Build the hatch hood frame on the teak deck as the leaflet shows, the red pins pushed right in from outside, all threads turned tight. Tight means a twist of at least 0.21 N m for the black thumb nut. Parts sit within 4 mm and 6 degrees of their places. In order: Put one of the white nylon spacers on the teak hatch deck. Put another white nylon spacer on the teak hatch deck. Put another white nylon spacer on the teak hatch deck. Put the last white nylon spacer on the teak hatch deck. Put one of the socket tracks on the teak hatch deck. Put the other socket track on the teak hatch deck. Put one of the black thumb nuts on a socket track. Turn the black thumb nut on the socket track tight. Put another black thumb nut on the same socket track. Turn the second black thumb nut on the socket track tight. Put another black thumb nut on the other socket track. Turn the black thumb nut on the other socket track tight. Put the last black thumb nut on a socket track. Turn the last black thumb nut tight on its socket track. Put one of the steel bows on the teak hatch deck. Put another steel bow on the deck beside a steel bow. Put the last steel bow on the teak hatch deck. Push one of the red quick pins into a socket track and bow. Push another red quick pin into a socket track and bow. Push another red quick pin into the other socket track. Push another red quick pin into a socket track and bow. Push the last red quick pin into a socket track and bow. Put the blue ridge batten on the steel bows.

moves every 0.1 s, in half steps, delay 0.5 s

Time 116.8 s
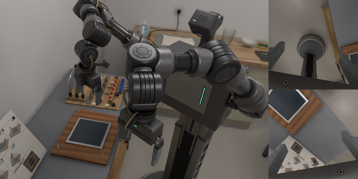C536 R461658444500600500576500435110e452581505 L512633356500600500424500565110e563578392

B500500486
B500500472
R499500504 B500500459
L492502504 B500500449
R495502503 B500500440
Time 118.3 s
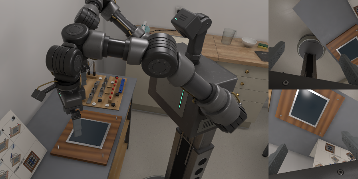C536 R449658489500600500546500411110e465582549 L461633388500600500454500589110e525578402

R499500494 L502500494 B500500483
R499500492 L501500493e496504502
hold
hold
hold
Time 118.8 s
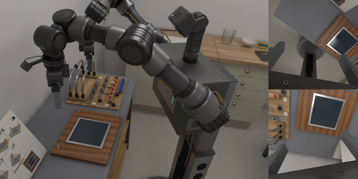C536 R455658520500600500524500403110e485582575 L444633419500600500476500597110e509577418

hold
R500516510499500502460e503500505
R499536517500500503460e506504515
R495556527499498504460e498522527
R495574535499498504460e489540538
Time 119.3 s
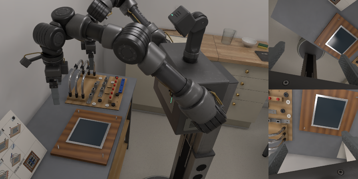C536 R455658521500600500522500402110e486581575 L443633420500600500478500598110e507578419

R494592545498498506463e482562547
R494604552498498506500e482576553
R492608553498496506500e488576552
R492610553498496509500
R493606549498498509500
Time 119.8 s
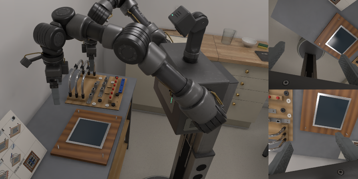C536 R455667525498600500523500403072e485586580 L443633420500600500478500598110e508578418

R493608549498498509500e499596551
R492610550498498509500e506600552
R494610552499498507500e515604554
R494608552499498507500
R494610552496498507500e527586540
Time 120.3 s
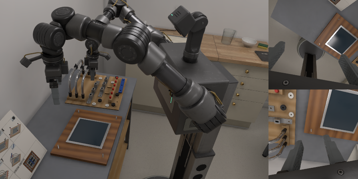C536 R453695539492600498526500403042e482606593 L443633421500600500478500598110e508578419

R493608549496496507500e528578536
R494602545498496509500e526562524
R494592539
R494578532498500506500
R495556519
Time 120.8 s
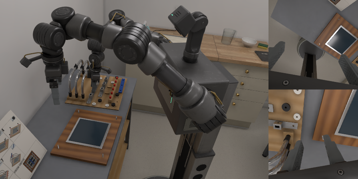C536 R451722551486599496527500404042e484628603 L443633421500600500478500598110e508578418

R497538510
R497518503499498502500
hold
hold
hold
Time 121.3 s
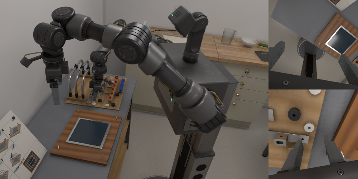C536 R450750563481598494529500404042e490645609 L443633420500600500478500598110e508578419

hold
R501510498
R501520498
R501526498
R501526498e499526494
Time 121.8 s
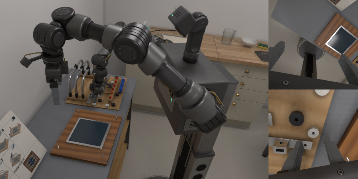C536 R450754564480598493530500405042e490646609 L443633420500600500478500598110e508578419

R501524498e501520498
R502520501
R500512500
hold
hold
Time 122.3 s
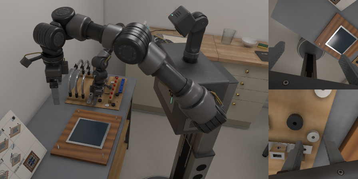C536 R450758564480598493530500405042e489648608 L443633420500600500478500598110e508578419

hold
R500498500502500501460
R500500500502500501460
R501500498500500500464
hold
hold
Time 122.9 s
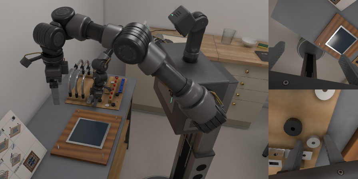C536 R450762564480598493530500405042e489652608 L443633420500600500478500598110e507578418

hold
R500490500
R500472500
R496456489500498500500
R492446472500494500500
R483448445500488500500
R472458417501482498500
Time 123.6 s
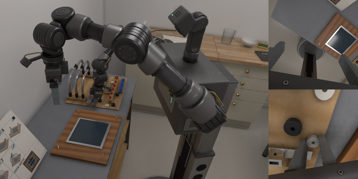C536 R450761564480598494530500405025e489651608 L443633420500600500478500598110e507578418

R466470397501478498500e431486430
R464482387500476500500e428488417
R462486383500474500500
R462488380500472500500
R465490383500474500500
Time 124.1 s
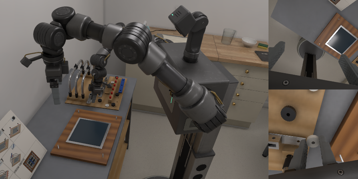C536 R448750558480598492534500406025e488647607 L443633421500600500478500598110e507578418

R464492380499474502500
R463494381499474502500e458498397
R462494380500474500500e462496388
R462496380500474500500e469500384
R463498381500474500500
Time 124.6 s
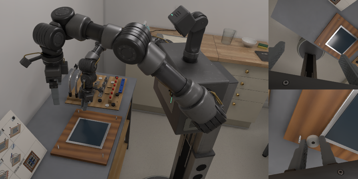C536 R438745528483598489555500416025e469645585 L443633420500600500478500598110e507578418

R463500384500474503500
R464504387499474502500
R469512396500476500500
R473520413500480500500
R481526438500486503500
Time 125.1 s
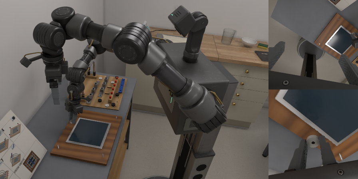C536 R426744493487598484575500434025e457646550 L443633420500600500478500598110e508578419

R488528467500494503500
R495522488499498502500
R497510497
hold
hold
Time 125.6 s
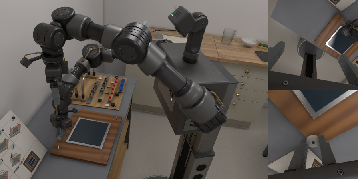C536 R418746468490598482587499450025e457650525 L443633420500600500478500598110e508578419

hold
R501502498
R503506500
R502510501
R502512501
